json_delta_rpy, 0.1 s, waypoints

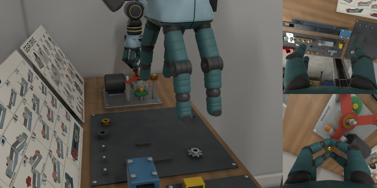R 327 -548 955, -1 1 -100, 89 46 0, 0, tips 20 -3 126, 19 6 128, -19 4 127, -19 -4 127. L 487 169 1156, 0 -1 -100, 0 -100 1, 112, tips 19 66 131, 19 -66 131, -19 -66 131, -19 66 131. Base. Camera 628 472 1286, -28 -88 -39, -95 31 -2

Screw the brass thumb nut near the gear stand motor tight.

{"right": {"position": {"x": 0.3, "y": -14.0, "z": 1.9}, "rotation": {"roll": -0.5, "pitch": -0.4, "yaw": -23.4}, "thumb": {"thumb_x": -1.1, "thumb_y": 1.7, "thumb_z": -0.5}, "index": {"index_x": 0.0, "index_y": -11.2, "index_z": -5.8}, "middle": {"middle_x": 0.0, "middle_y": -10.0, "middle_z": -5.0}, "ring": {"ring_x": 0.0, "ring_y": 9.2, "ring_z": -5.1}}, "left": {"position": {"x": 2.0, "y": -3.4, "z": -0.6}, "rotation": {"roll": 0.3, "pitch": 0.1, "yaw": 0.0}}, "base": {"forward": -0.3, "left": 0.0, "turn_left": 0.0}}
